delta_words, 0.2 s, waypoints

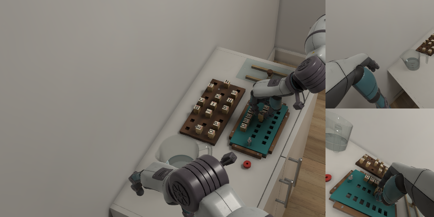R 221 1179 980, -6 100 3, -85 -7 51, 3, tips 21 42 153, 24 75 155, 9 56 78. L -77 935 527, -1 100 -1, 76 0 -65, 119, tips 22 14 152, 30 -130 154, 6 -130 154. Camera 1242, -7 75 65, 100 9 0

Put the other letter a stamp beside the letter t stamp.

R down 4 close 3t501510497i501490497m500500500 L right 0
